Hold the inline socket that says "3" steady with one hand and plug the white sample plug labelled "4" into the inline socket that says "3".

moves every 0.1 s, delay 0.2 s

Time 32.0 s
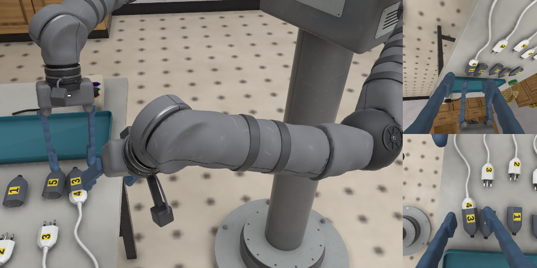C540 R434650395502594466406490467052e452593499 L458635375452576543414469459060e564610372

R503531485 L535480490e526498487
R502527487 L523486493
R502522490 L512492496
R501517493 L506496498
R501512494
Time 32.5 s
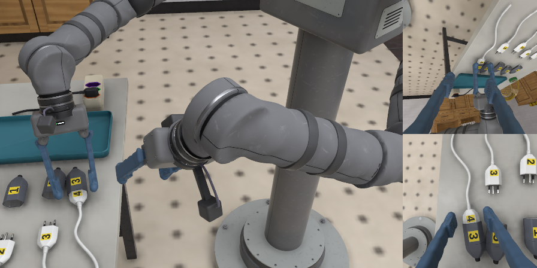C540 R435662389512592461404501471052e458599492 L474626370452576544414470459060e578610364

R500507496
hold
hold
R500501500
R500501500500500500460
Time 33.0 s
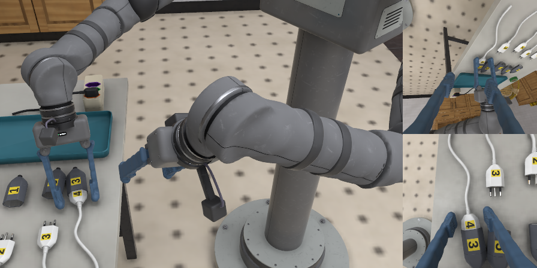C540 R435666387512591461404500472052e460601490 L475626370452576544414470459060e579610364

R500500500500500500460
R500500500500500500460
hold
R500500500500500500460
R500500500500500500490
R500500500500500500490
R500500500500500500490
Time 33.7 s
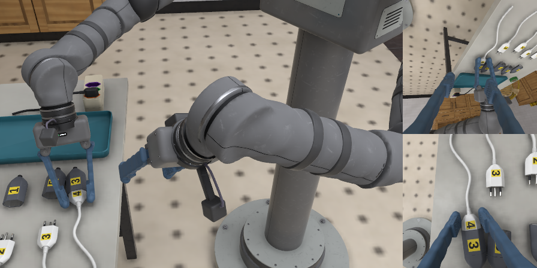C540 R435666387512591461404500472033e460601489 L475626370452576544414470459060e579610364

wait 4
R501498500
R503496500
R508492498500503500500
R513490495500506500500
R519492490500509500500
R523496487500511500500
R521502487500510500500
